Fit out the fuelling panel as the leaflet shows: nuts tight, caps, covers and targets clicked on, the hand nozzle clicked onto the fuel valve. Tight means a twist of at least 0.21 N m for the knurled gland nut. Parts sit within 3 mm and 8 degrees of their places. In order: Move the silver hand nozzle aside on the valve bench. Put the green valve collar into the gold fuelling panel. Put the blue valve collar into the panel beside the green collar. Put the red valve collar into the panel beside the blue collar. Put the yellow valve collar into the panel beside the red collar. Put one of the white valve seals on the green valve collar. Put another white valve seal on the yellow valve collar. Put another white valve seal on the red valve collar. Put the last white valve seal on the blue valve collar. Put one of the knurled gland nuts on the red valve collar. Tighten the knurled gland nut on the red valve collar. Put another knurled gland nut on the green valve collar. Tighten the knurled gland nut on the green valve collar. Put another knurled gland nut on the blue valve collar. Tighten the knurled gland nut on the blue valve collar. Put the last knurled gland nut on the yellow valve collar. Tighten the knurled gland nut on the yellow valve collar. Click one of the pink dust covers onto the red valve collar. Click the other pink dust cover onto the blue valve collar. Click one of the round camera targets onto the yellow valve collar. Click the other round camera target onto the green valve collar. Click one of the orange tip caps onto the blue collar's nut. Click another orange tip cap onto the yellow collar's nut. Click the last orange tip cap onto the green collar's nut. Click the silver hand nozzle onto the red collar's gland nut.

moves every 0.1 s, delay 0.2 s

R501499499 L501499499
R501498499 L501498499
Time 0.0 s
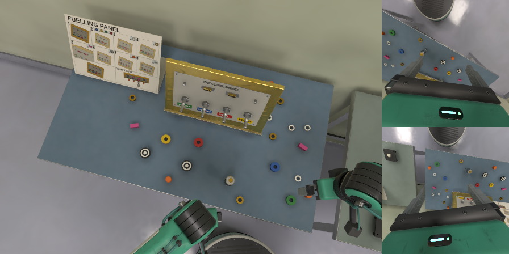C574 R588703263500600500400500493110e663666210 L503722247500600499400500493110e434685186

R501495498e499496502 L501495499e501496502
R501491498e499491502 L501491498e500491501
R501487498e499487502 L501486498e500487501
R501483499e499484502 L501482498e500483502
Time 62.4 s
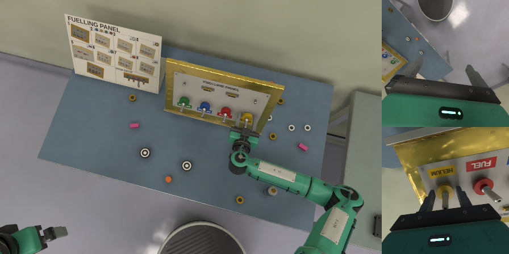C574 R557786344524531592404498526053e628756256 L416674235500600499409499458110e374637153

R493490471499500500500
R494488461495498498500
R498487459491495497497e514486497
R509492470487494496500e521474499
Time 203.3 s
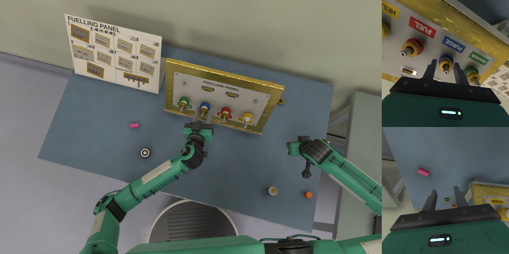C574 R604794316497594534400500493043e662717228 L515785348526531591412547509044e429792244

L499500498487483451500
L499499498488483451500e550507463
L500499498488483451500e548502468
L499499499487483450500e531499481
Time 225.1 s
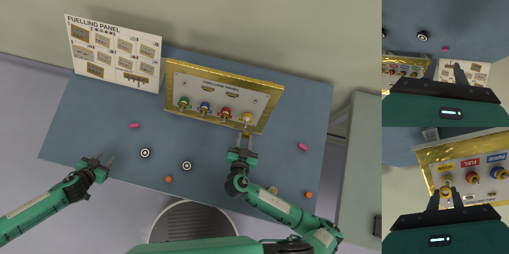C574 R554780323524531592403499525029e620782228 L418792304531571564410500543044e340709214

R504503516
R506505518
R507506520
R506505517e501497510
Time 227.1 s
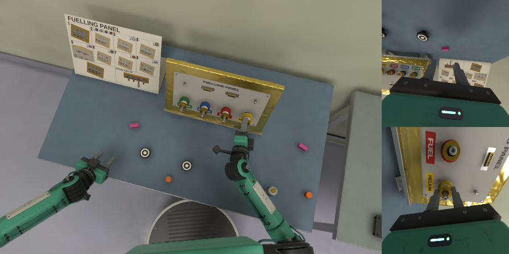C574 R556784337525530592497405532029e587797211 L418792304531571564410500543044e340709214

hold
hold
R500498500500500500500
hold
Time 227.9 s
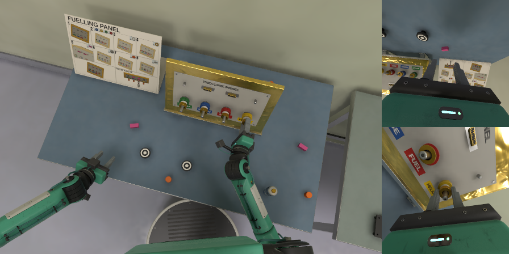C574 R556783338525530592530407523043e580798208 L418792304531571564410500543044e340708214

R501500498500498496500
R501500498495493480500e524496510
R502500498490487462500
R502500498488484453500e548489526
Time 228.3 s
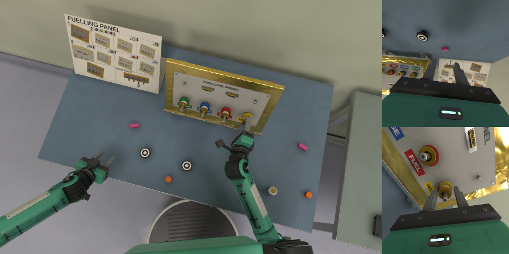C574 R556783338525530592524406524043e584797209 L418792304531571564410500543044e340708214

R502501498487484451500
R501500499487484452500e542484530
R501499499487484452500
R501499499487484452500e535480531
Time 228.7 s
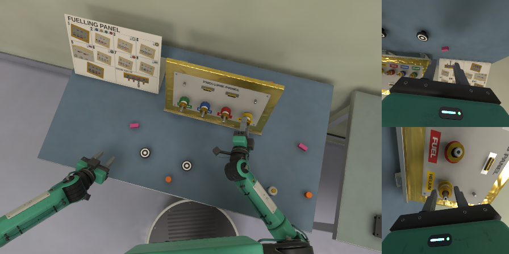C574 R556784337525530592453420538043e603792220 L418792304531571564410500543044e340709214

R501499499487484452500
R502499499487484452500e528479530
R501500499486484452500
R501499499486484452500
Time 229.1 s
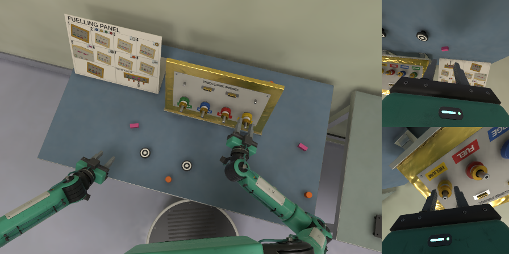C574 R556783337525530592407480531043e617783233 L418792304531571564410500543044e340709214

R501499499487484452500e519478528
R501499499487484452500
R501499500487484451500
R501499499487483452500e512479525
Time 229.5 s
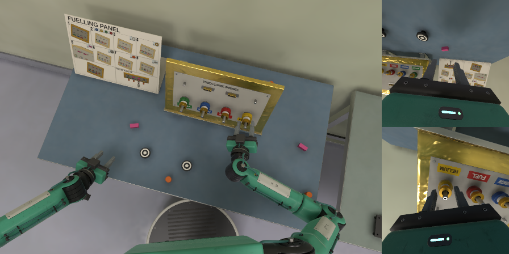C574 R556783337525530592415552506043e625774244 L418792304531571564410500543044e340708214

R501499499487484452500
R501499499487484452500
R500499499486484452500e506480522
R501499499487484452500
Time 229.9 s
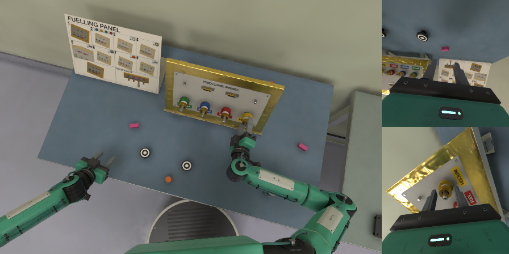C574 R556783337525530592472593477043e629766254 L418792304531571564410500543044e340709214

R501499500487484452500
R501499499487484452500
R500499499487484451500e502481522
R501499499487484451500
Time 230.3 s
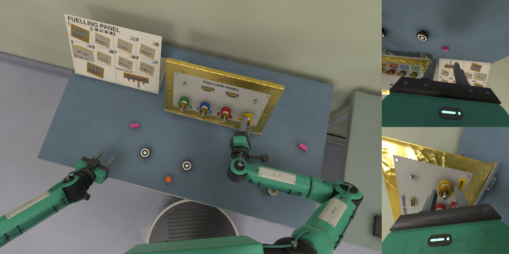C574 R556783337525530592546580461043e631758262 L418792304531571564410500543044e340708214

R501499500487484452500
R500499499487484452500
R501499499487484452500e498481520
R501499499487484452500
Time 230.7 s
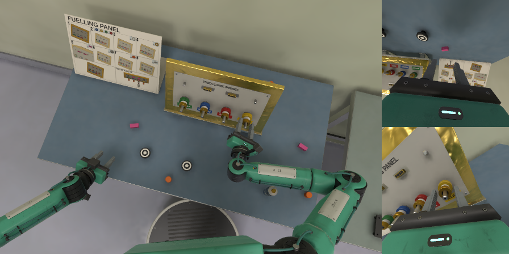C574 R555783337525530592593519469043e632750270 L418792304531571564410500543044e340708214

R500499499487484452500
R500499499486485452500
R500499499487485452500
R501498499487484452500e494477520
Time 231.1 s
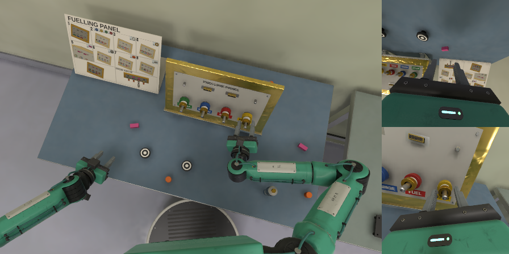C574 R555783337525530592585448494043e631742278 L418792304531571564410500543044e340709214

R501499500487485455500
R501499500492491472500
R501499499497497490500
hold
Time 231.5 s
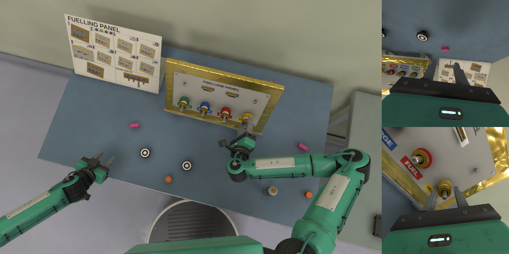C574 R555783337525530592533408521043e629734285 L418792304531571564410500543044e340709214

hold
R499501499
R499502499500500500460
R499501499500500500460
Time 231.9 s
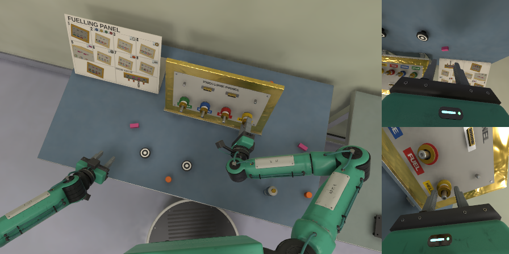C574 R555783337525530592529407523043e628734285 L418792304531571564410500543044e340709214

R500500499500500500464
hold
R500500499501501504500
R500500499506506520500
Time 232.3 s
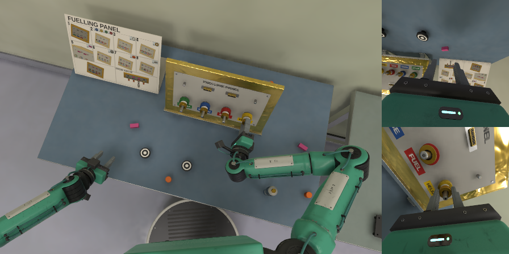C574 R555784337525530592529407523029e628735286 L418792304531571564410500543044e340709214

R500500500510512538500
R501500500513515547500
R501501499514516550500
R501501499514517549500e503519483
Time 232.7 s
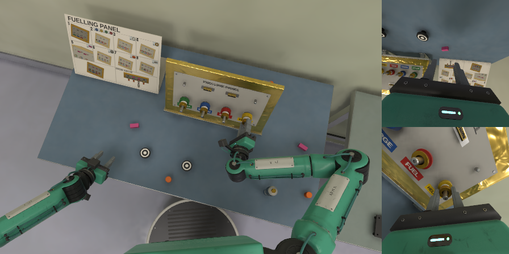C574 R555783337525531592563423508029e630740280 L418792304531571564410500543044e340709214

R500501499513516549500
R500501499513516549500
R500501499513516549500
R500501499513516549500
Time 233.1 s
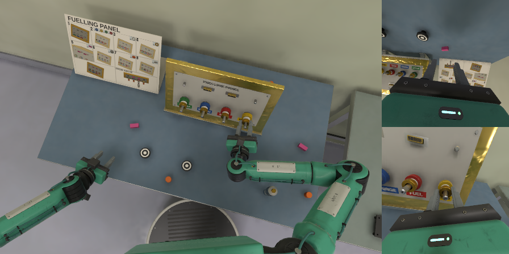C574 R555783337525530592597485479029e632748272 L418792304531571564410500543044e340708214

R500501499513516550500e500518483
R500501498513516550500
R500501498513516550500
R500501498513516549500
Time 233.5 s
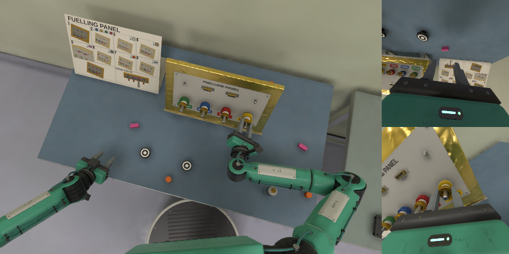C574 R556783337525530592573556462029e632757265 L418792304531571564410500543044e340709214

R500501498513516549500e496517482
R500501499513516550500
R500500499513516550500
R500500499513516550500
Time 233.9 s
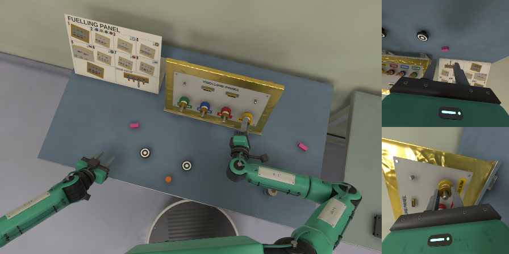C574 R556783337525530592507594467029e630764256 L418792304531571564410500543044e340709214

R500500498513516549500e491519478
R500500498513516549500
R500500499513516549500
R500500499513515549500e486520476
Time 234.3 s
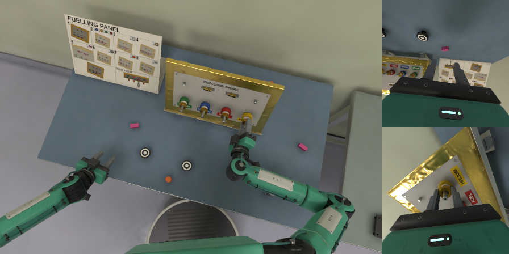C574 R556784337525530592437577492029e626773246 L418792304531571564410500543044e340709214

R500500499513515549500
R500500499513516550500e481520474
R500500499513516550500
R500500499513516549500
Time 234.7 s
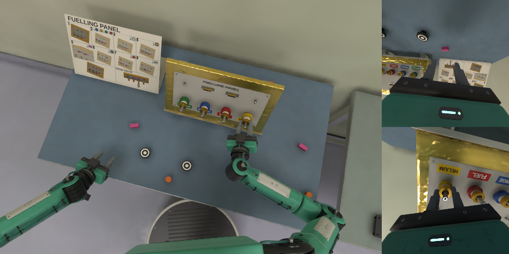C574 R556784338525530592403515521029e619782236 L418792304531571564410500543044e340709214

R500500499513516548500e471520472
R500500499513516549500
R500499499513516549500e465518472
R500499499513516549500
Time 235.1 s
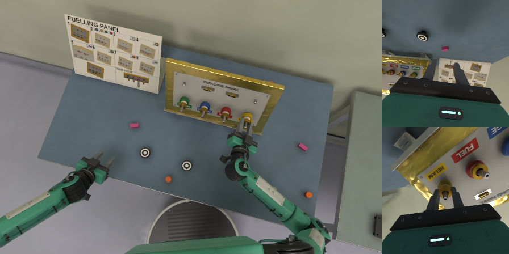C574 R556784338525530592427444538029e606790223 L418792304531571564410500543044e340709214

R500499499513516549500e457515472
R500499499513516549500
R500499499512515546500e455510477
R500500499508510529500
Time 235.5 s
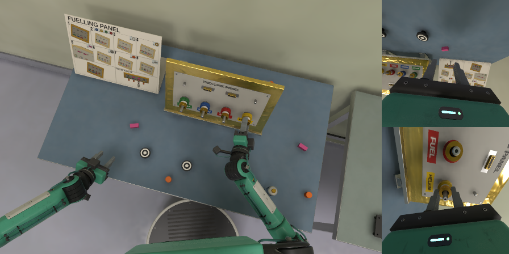C574 R556784338525530592493406532029e588797211 L418792304531571564410500543044e340709214

R500500499503503511500
R500500499500500502500
hold
hold
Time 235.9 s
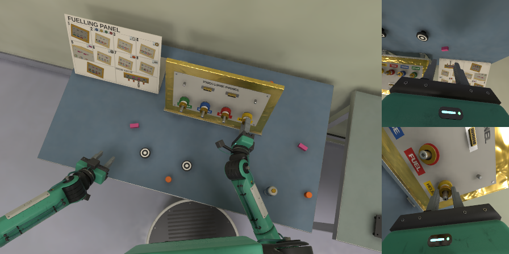C574 R557784338525530592529407522029e581798208 L418792304531571564410500543044e340709214

R500500499500499500514
hold
hold
hold
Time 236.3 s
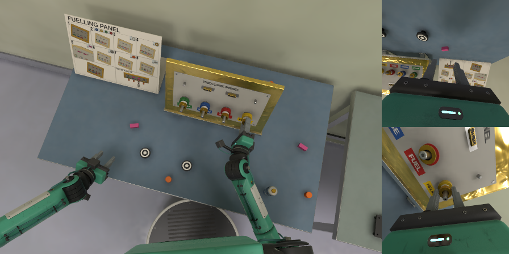C574 R556784338525530592529407522043e581798208 L418792304531571564410500543044e340709214

R502499499499499497500
R501499498495494480500
R501499498490487462500e539492521
R502500499487484453500e549488528
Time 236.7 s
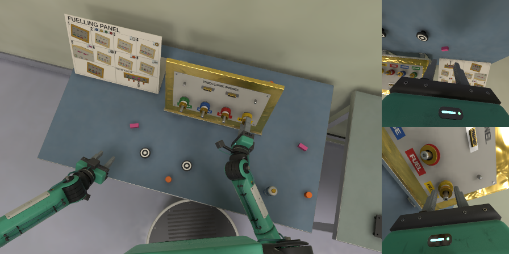C574 R556784337525530592524406524043e584798209 L418792304531571564410500543044e340709214

R502500500487484452500
R501500500487484451500e541484531
R501499499487484451500
R501499499487483452500e536480531
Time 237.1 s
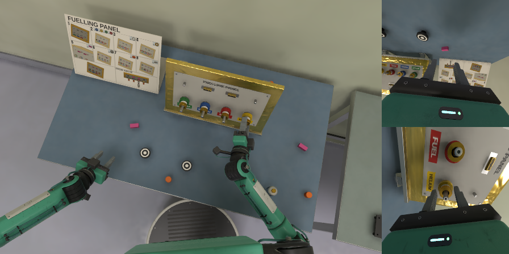C574 R556784337525530592454420539043e603792221 L418792304531571564410500543044e340709214

R501499499487483452500
R501499499487484452500e527479530
R501500499487484452500
R501500500487484452500e521478529
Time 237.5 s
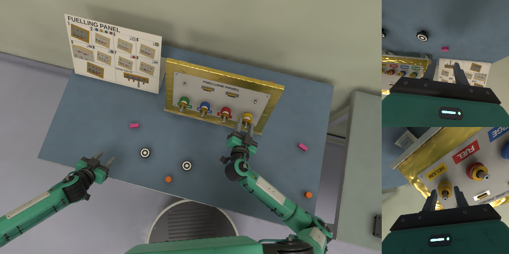C574 R556784337525530592407481531043e617783233 L418792304531571564410500543044e340709214

R501500499487484452500
R501499499487484452500
R501499499487484452500e513480526
R501499500487484452500
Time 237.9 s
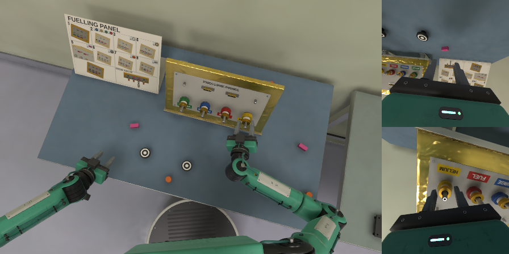C574 R556784337525530592415553506043e625774244 L418792304531571564410500543044e340708214

R501499500487484452500
R500499499487484452500e507480523
R500499499487484452500
R501499499487484452500
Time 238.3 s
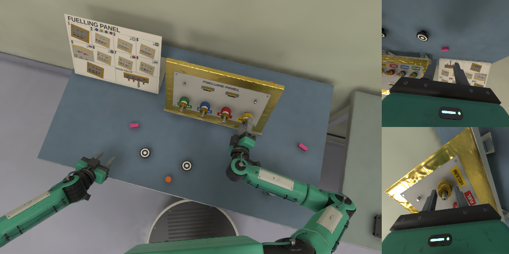C574 R556784337525530592473593477043e629766254 L418792304531571564410500543044e340708214

R501499499487484452500
R501499499487484452500e503481522
R500499499487484452500
R501499500487484451500
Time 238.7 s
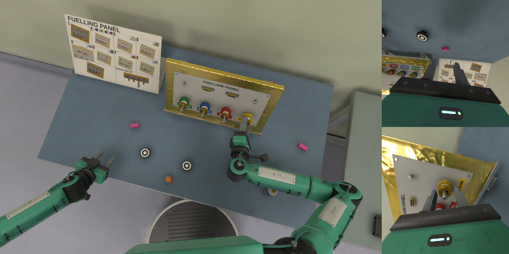C574 R555784337525530592546580461043e631758263 L418792304531571564410500543044e340709214

R501499500487484451500
R501499499487484452500e498480520
R500499499487484452500
R500499499487485452500
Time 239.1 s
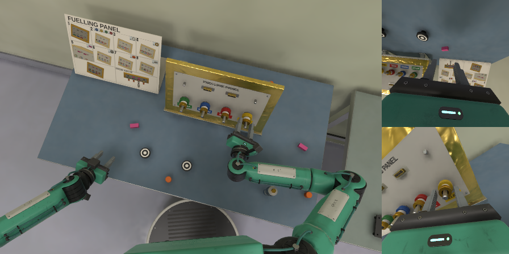C574 R555784338525530592593519469043e632750271 L418792304531571564410500543044e340709214

R500500499487484452500
R500499499486484452500
R501499499487484452500e494478520
R501499499487484452500
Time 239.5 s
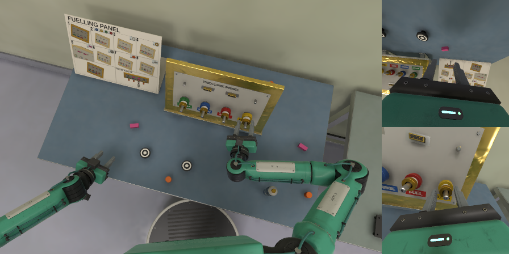C574 R555784337525530592585448494043e631742278 L418792304531571564410500543044e340708214

R501499500488486455500
R500499500492491471500
hold
hold
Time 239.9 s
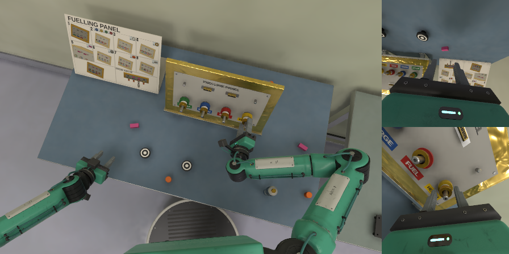C574 R555784338525530592533408521043e628735285 L418792304531571564410500543044e340708214

hold
R501499499500500500460
R501499499500500500460
R501499499500500500460
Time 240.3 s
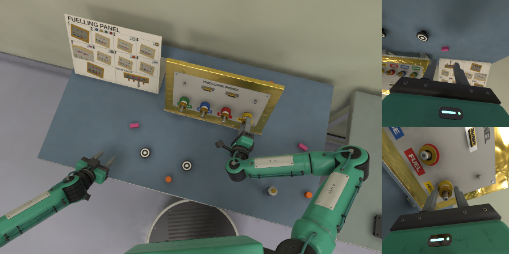C574 R555784338525530592529407523040e628734286 L418792304531571564410500543044e340708214

hold
R501500499503504511500
R501500499508510531500
R501500499512515545500
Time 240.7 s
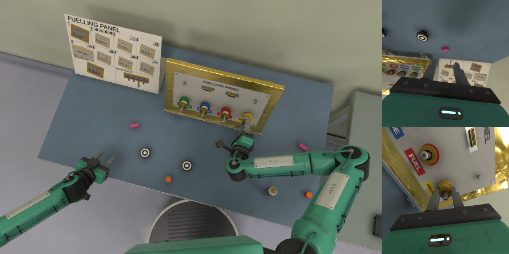C574 R555784338525530592535409521029e628735285 L418792304531571564410500543044e340708214

R501501499514516549500
R501501498514516549500e503520483
R500501498513516549500
R500501498513517550500
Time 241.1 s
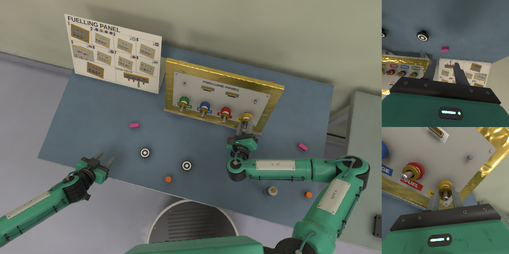C574 R555783338525530592587451493029e631743277 L418792304531571564410500543044e340708214

R500502498513517550500
R500502498513516550500e501518483
R500502498513516550500
R500502498513516550500
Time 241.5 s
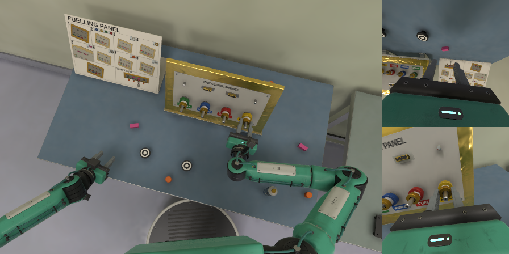C574 R556783338525530592591525467029e632752270 L418792304531571564410500543044e340709214

R499502498513516550500
R499502498513516550500e496518482
R499501498513516550500
R499501498513516550500
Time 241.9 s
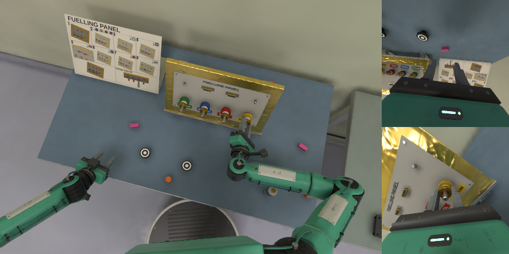C574 R556783338525530592541583462029e631759261 L418792304531571564410500543044e340709214

R499501499513516550500
R499501499513516550500e492519479
R499501499514516550500
R499500499514516550500
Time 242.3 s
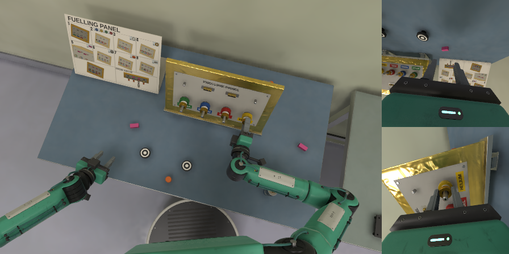C574 R556784338525531592466592479029e629768252 L418792304531571564410500543044e340708214

R499500499513516550500e488521477
R499500499513516550500
R499500499513516550500e483521475
R499499499513516549500
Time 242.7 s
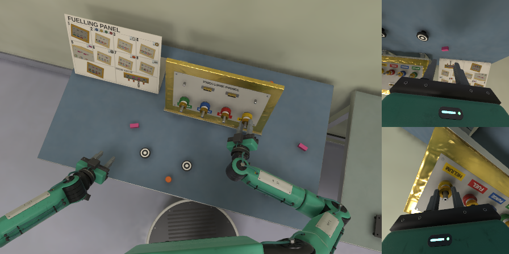C574 R556784338525530592411545509029e623777242 L418792304531571564410500543044e340709214

R500499499513516549500e478521473
R500499498513517549500
R500499498514516550500e473520471
R500499498513516549500
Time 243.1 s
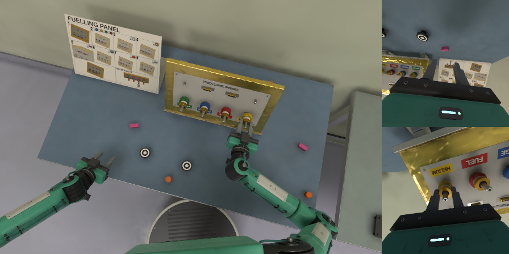C574 R556784338525530592410471534029e614786230 L418792304531571564410500543044e340709214

R500499498513516549500e465518471
R500499498513517549500
R500499498513517550500e457515472
R501500498510513539500
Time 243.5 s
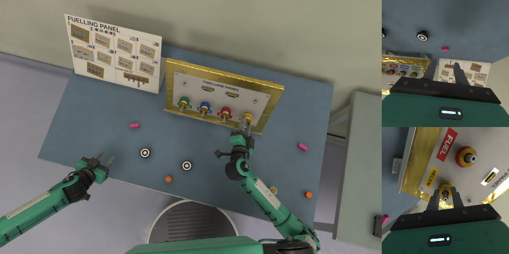C574 R556784338525530592463415538029e599794218 L418792304531571564410500543044e340709214

R501500498505506519500
R501500498501502505500
hold
hold
